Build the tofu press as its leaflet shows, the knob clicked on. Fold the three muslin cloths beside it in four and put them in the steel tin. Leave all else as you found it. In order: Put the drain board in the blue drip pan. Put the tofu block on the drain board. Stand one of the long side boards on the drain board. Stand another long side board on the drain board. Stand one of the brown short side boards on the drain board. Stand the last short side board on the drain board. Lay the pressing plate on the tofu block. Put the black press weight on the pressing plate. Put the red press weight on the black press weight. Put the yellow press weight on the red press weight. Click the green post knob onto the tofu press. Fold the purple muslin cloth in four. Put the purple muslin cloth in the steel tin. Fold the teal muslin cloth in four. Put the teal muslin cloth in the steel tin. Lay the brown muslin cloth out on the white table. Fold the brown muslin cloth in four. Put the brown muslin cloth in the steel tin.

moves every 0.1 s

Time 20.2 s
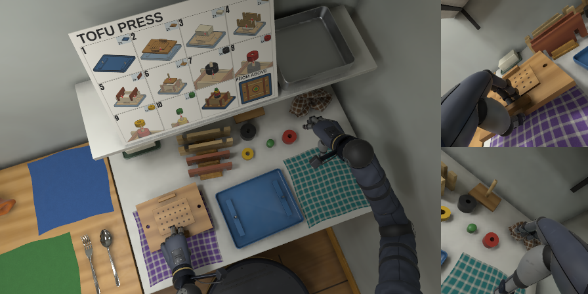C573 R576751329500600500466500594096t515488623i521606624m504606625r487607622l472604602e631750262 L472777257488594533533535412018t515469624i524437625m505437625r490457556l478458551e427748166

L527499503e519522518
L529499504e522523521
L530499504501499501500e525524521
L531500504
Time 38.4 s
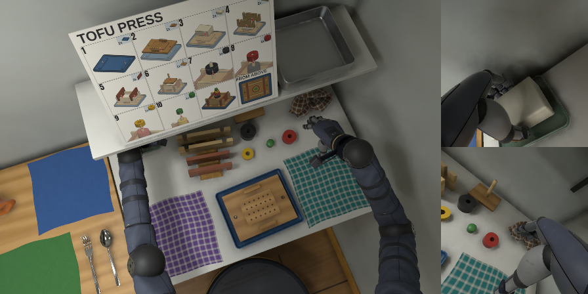C573 R576751330500600500466500594096t515488623i521606624m504606625r487607622l472604602e631750262 L429786343497600508534509406065t515491625i521410626m504412626r487411621l473409609e456728239

L500492499t499489499
L501491499t499490500m500505500
L500489499t499492500i500502500
L500490499t500494500i500501500m500504500
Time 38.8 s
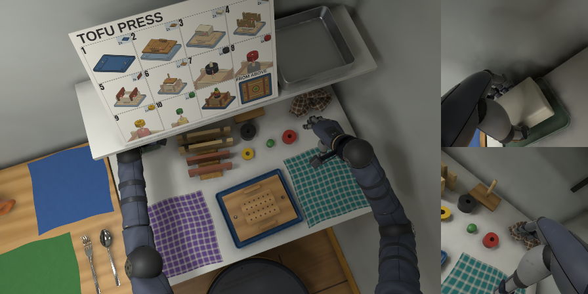C573 R576751330500600500466500594096t515488623i521606624m504606625r487607622l472604602e631750262 L429783342497600508534509406064t515491625i521411626m504412625r487411621l473409609e455729237

L500491499r500501500
L501493499t500494500
L501493500
hold
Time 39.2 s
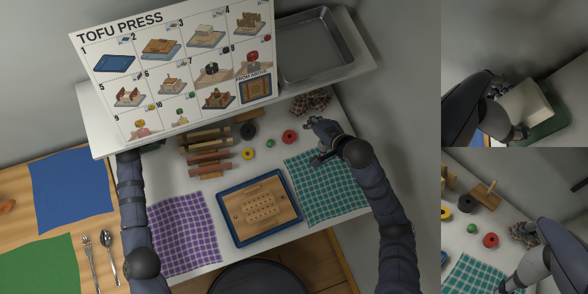C573 R576751330500600500466500594096t515488623i521606624m504606625r487607622l472604602e631750262 L429780342497600508534509406065t515491625i521411626m504412626r487412621l473409609e454729237

L500497499t500492499
Lt500490499i500503500m500504499
Lt500489499
Lt499491500i500502500
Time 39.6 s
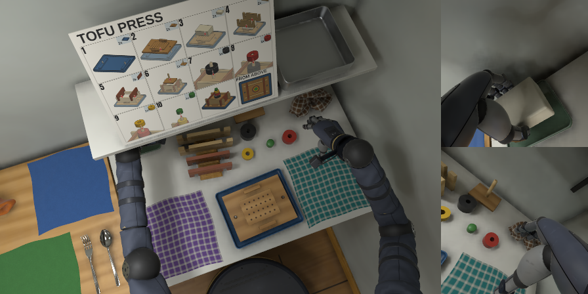C573 R576751330500600500466500594096t515488623i521606624m504606625r487607622l472604602e631750262 L429780342497600508534509406064t515491624i521411626m504412625r487411621l473409609e453729236

L501498498t499494500i500501500
L502497496t499495500m500504500
L502496493t499496500i499500500
L503495490
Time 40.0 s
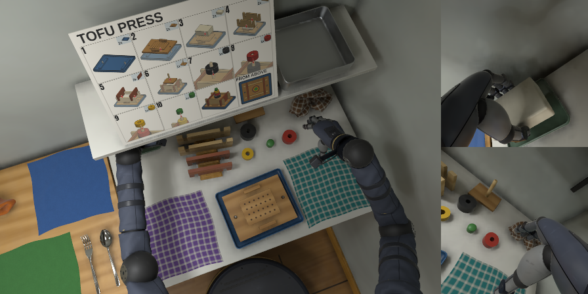C573 R576751330500600500466500594096t515488623i521606624m504606625r487607622l472604602e631750262 L430779340497600508534509406065t515492625i521411625m504412625r487412621l473409609e452731234

L505494487t500494500i500501500
L506494484t500491499i500502500r500501500
L507493482t500490499i501504500r500502500e485511481
L507496479t500506500i500502500m500499500r500501500l499501500e485510480
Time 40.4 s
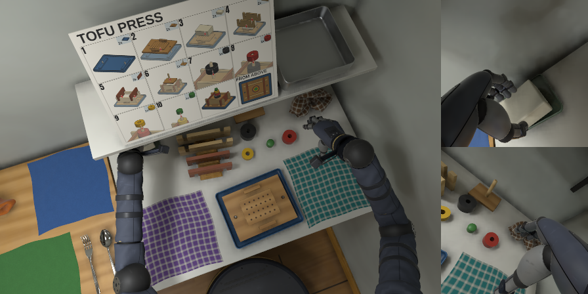C573 R576751329500600500466500594096t515488623i521606624m504606625r487607622l472604602e631750262 L432776334497600509534509406055t515484624i521413625m504415625r487413621l473409609e446736227

L508497477
L506497482l500502500
L503498492
hold
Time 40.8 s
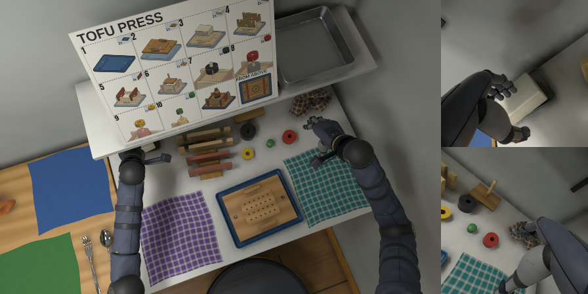C573 R576751329500600500466500594096t515488623i521606624m504606625r487607622l472604602e631750262 L435775327497600509534509406064t514492624i521414625m504414625r487413621l473412609e442740220

hold
L498500502500499500500t501508500i500493500m500492500r500492500l500496499
L497500505499498500500t501516500i500484500m500484500r500485500l499487495
L496500508498498499500t500517499i500483499m500482500r500482500l499485494
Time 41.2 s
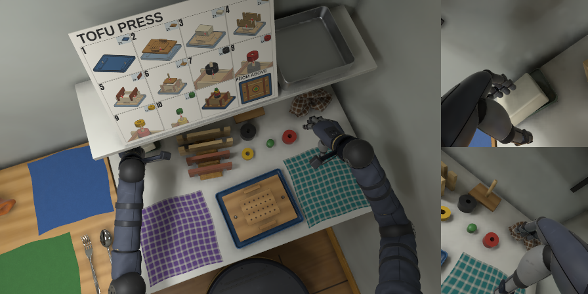C573 R576751329500600500466500594096t515488623i521606624m504606625r487607622l472604602e631750262 L434775329497600507536508407087t515504625i521401626m504403626r487402622l472403606e443739222

L496500509498498499500
L496501510498497499500
L495501510498497500500
L495500510499497500500
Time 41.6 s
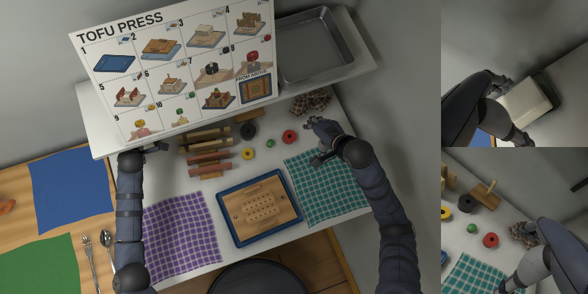C573 R576751329500600500466500594096t515488623i521606624m504606625r487607622l472604602e631750262 L432776333498600504539505408096t515511623i521395625m504395625r487394621l472396603e446735228

L495500509499497500500
L496501509498497499500
L496501509498497499500
L497502509
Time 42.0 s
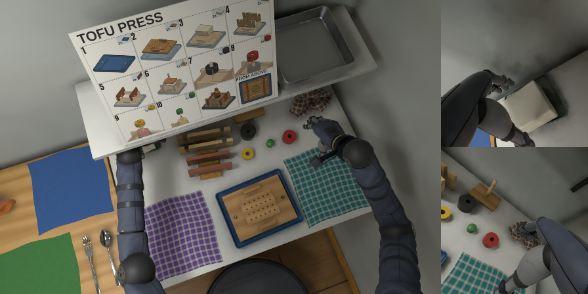C573 R576751329500600500466500594096t515488623i521606624m504606625r487607622l472604602e631750262 L430776337500600502543502410096t515511623i521395625m504395625r487394621l472396603e450730234

L497503507499498500500
L497505505499498500500
L498507504499499500500
L498510502
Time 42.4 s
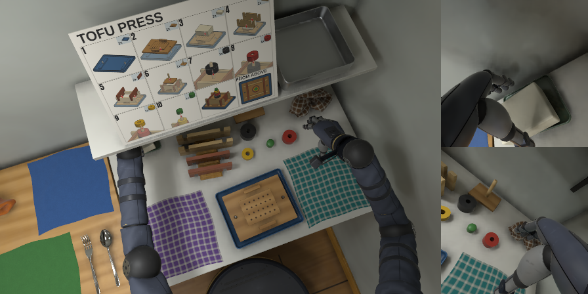C573 R576751329500600500466500594096t515488623i521606624m504606625r487607622l472604602e631750262 L429779339500600500545500411096t515511623i521395625m504395625r487394621l472396603e454726238

L499511501
L500512500
L500512500
L500511500
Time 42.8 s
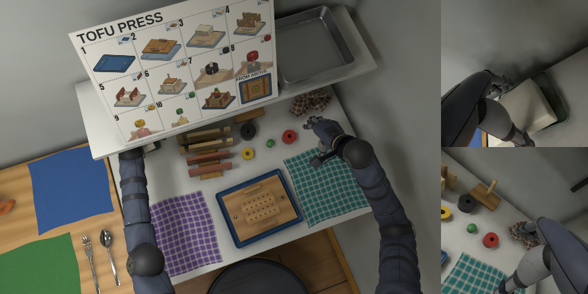C573 R576751329500600500466500594096t515488623i521606624m504606625r487607622l472604602e631750262 L429784339500600500545500411096t515511623i521395625m504395625r487394621l472396603e456726239

L500509500
L500507500
L500505500
L500502500
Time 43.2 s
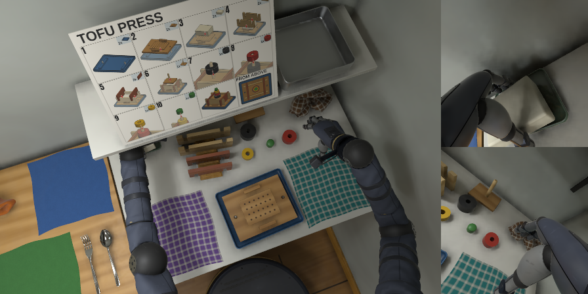C573 R576751329500600500466500594096t515488623i521606624m504606625r487607622l472604602e631750262 L429787339500600500545500411096t515511623i521395625m504395625r487394621l472396603e458726240

hold
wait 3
L500501500
hold
L500500500
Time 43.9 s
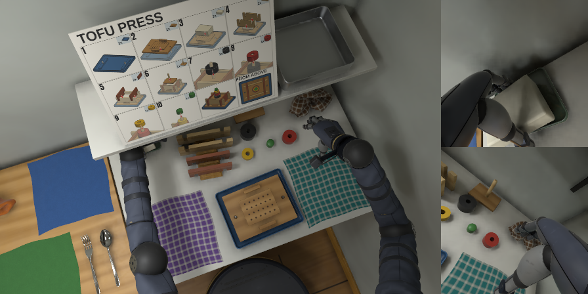C573 R576751329500600500466500594096t515488623i521606624m504606625r487607622l472604602e631750262 L429788339500600500545500411096t515511623i521395625m504395625r487394621l472396603e458726240

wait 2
Lt500493501i500504501m500504500r500504500l500503501
Lt500486501i500512501m500512500r500512500l501509504
Lt500486501i500513501m500512500r500512500l500507504
Lt500489500i500511500m500512500r500512500l500506503
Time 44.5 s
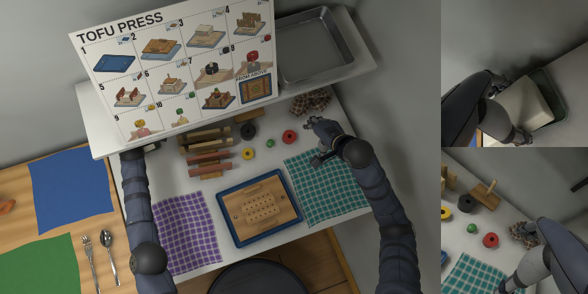C573 R576751329500600500466500594096t515488623i521606624m504606625r487607622l472604602e631750262 L429788339500600500545500411079t515500625i521406626m504405625r487404622l472403606e458726240

Lt500504500i500501500m500512500r500512500l500510503
Li500496500m500512500r500512500l500512503
Lt500495500i501500500m500499500r500499500l500504502
Lt500486501i500504500r500499500l500500501
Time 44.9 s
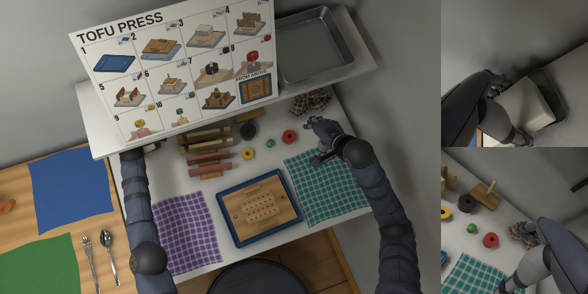C573 R576751330500600500466500594096t515488623i521606624m504606625r487607622l472604602e631750262 L429788339500600500545500411080t515505624i521406626m504414626r487415622l472413609e458726240

Lt500482500i500507500r500498500
Lt500487500m500501499l501501500
Lm500502500r500502500l501501500
hold
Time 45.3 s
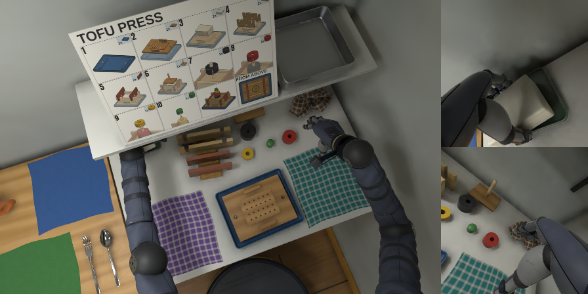C573 R576751329500600500466500594096t515488623i521606624m504606625r487607622l472604602e631750262 L429788339500600500545500411072t516497625i521410626m504410625r487411622l472410609e458726240

hold
L500500500t498491500r500502500
Lt498489500i500505500m500503500
Ll500499500
Lt498489500r500502500
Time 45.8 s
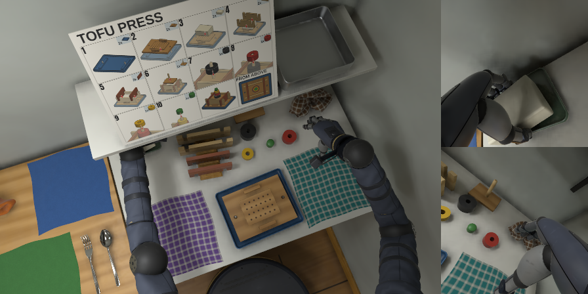C573 R576751329500600500466500594096t515488623i521606624m504606625r487607622l472604602e631750262 L429788339499600500545500411068t516495625i521412626m504412625r487413622l472411609e458726240

hold
hold
Ll500501500
Lr501502500
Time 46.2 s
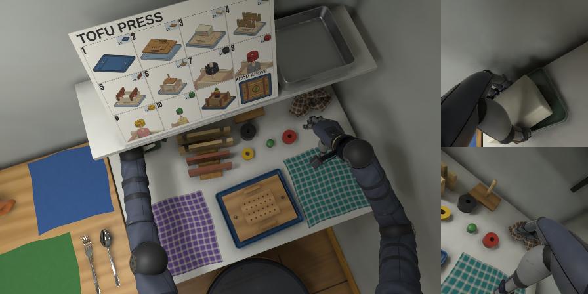C573 R576751329500600500466500594096t515488623i521606624m504606625r487607622l472604602e631750262 L429788339500600500545500411067t516494625i521412626m504412625r487413622l472411609e458726240

Lt499490500i500505500m500503500
Ll500502501
Li500506500r500503500
Lm500503499l501501500
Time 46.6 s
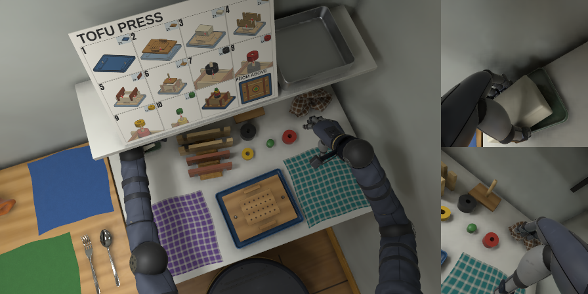C573 R576751329500600500466500594096t515488623i521606624m504606625r487607622l472604602e631750262 L429788339500600500545500411065t516493625i521413625m504413626r488414622l472411609e458726240

Li500505500l501499500
hold
Lt499487499i500505500r500503500l500498499
Lt500481498i500509500m500504500
Lt500480498m501505500r500504500
Lt500479498i500511500m501507500l499499500
Li500511500
Li500511499m500506499r500504500
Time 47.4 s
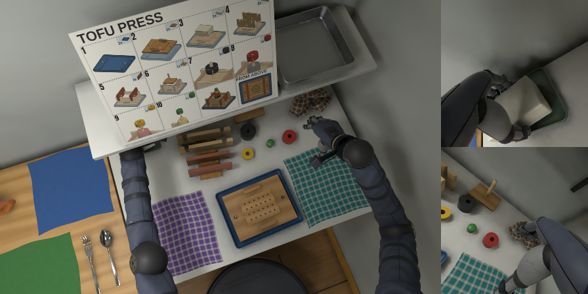C573 R576751330500600500466500594096t515488623i521606624m504606625r487607622l472604602e631750262 L429788339500600500545500411060t516491625i521415626m504415625r487416622l472411609e458726240

Ll500499500
hold
hold
Lt500480498r500504499
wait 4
L500498500
hold
hold
L500495500
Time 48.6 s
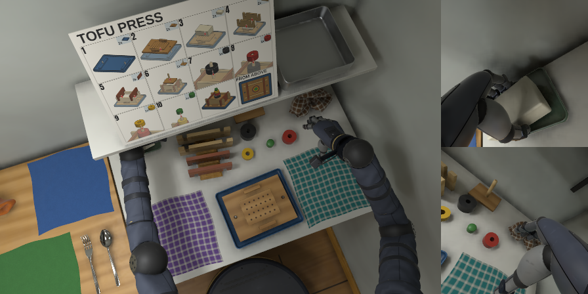C573 R576751330500600500466500594096t515488623i521606624m504606625r487607622l472604602e631750262 L429788339500600500545500411058t516489625i521416625m504416625r487417621l472411609e458726240

L501493499501500500500
L501491498502501501500
L500491498502502501500
L501489498502502501500
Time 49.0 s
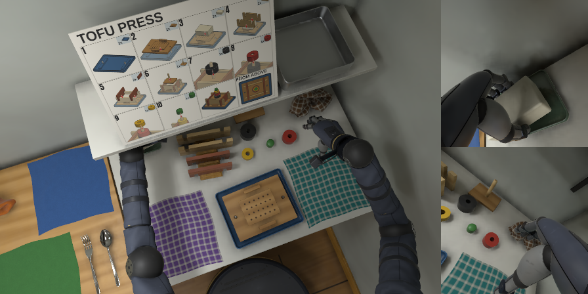C573 R576751330500600500466500594096t515488623i521606624m504606625r487607622l472604602e631750262 L429785339499600502544502410058t516489625i521416625m504417625r487417621l472411609e455729237

L501490497502501501500
L502492495
L502493494501501500500
L503495492501502500500
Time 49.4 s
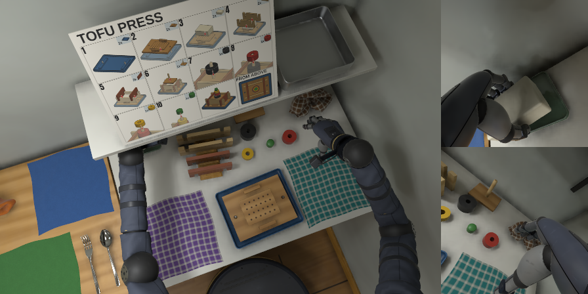C573 R576751330500600500466500594096t515488623i521606624m504606625r487607622l472604602e631750262 L430782337498600504542505410057t516489625i521416625m504417625r487417621l472411609e451732233

L504497489
L505498487501501500500
L506498485
L506499484500501500500
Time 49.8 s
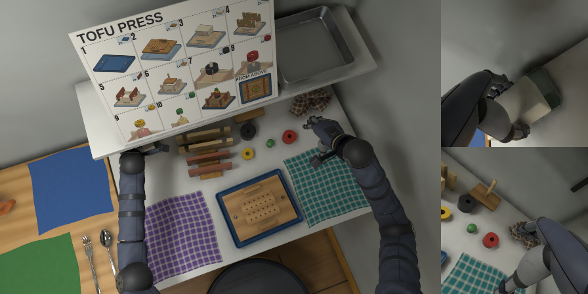C573 R576751330500600500466500594096t515488623i521606624m504606625r487607622l472604602e631750262 L432781332498600506541506409057t516489625i521416625m504417625r487417621l472411609e447738227

L506498485500501500500
L506498485500501500500e490507485
L506498485501501500500e490507485
L505499485e491507485
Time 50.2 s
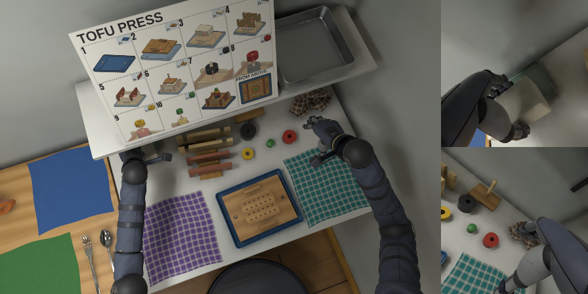C573 R576751330500600500466500594096t515488623i521606624m504606625r487607622l472604602e631750262 L434781327497600506540507408057t516489625i521416625m504417625r487417621l472411609e443742220

L505498487500501500500
L505498488500502500500
L505498490
L503499491
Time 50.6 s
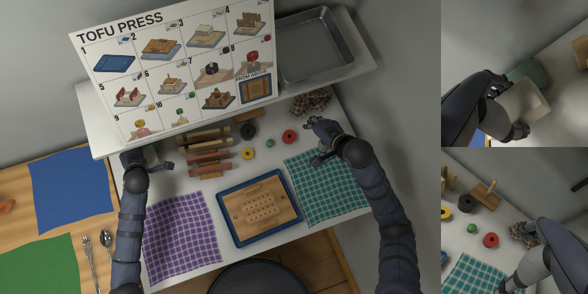C573 R576751330500600500466500594096t515488623i521606624m504606625r487607622l472604602e631750262 L436781321497600507538507408057t516489625i521416625m504417625r487417621l472411609e441745215

L503498493
L502499494
L502499496
L501498497
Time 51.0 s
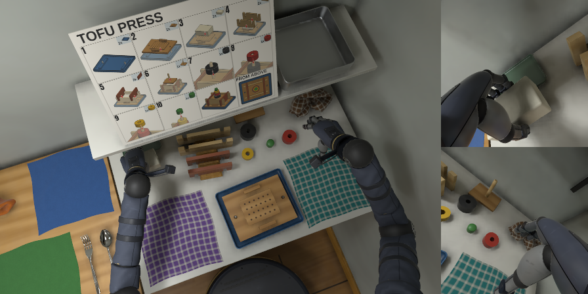C573 R576751330500600500466500594096t515488623i521606624m504606625r487607622l472604602e631750262 L437781318497600507538507408057t516489625i521416625m504417625r487417621l472411609e440746212

hold
hold
hold
L502498498
L503498495
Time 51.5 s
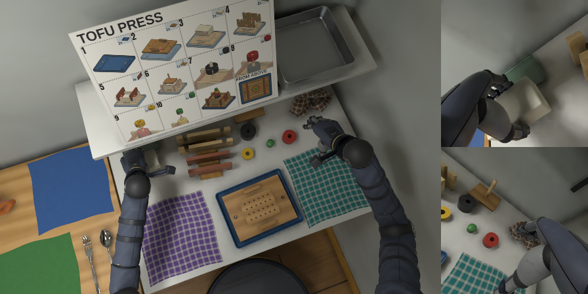C573 R576751330500600500466500594096t515488623i521606624m504606625r487607622l472604602e631750262 L438781318498600507538507408057t516489625i521416625m504417625r487417621l472411609e440746212

L504498491
L504498489
L505497487
L506497486
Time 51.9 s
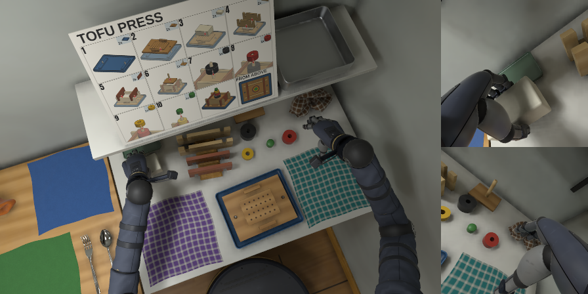C573 R576751330500600500466500594096t515488623i521606624m504606625r487607622l472604602e631750262 L439781313497600507538507408057t516489625i521416625m504417625r487417621l472411609e438747208

L508497484
L508497481
L509497479
L510497477
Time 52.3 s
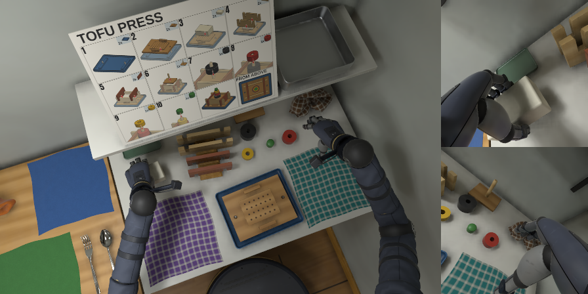C573 R576751330500600500466500594096t515488623i521606624m504606625r487607622l472604602e631750262 L443780306497600507538508408057t516489625i521416625m504417625r487417621l472411609e436749202

L511496476
L512496474
L513496473
L514496473500501501500e493500481
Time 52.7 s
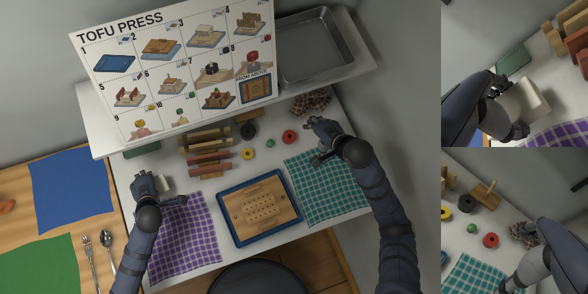C573 R576751330500600500466500594096t515488623i521606624m504606625r487607622l472604602e631750262 L448779295497600507538508408057t516489625i521416625m504417625r487417621l472411609e434751193

L516496476
L518497478
L519498481r501504500
L520497483
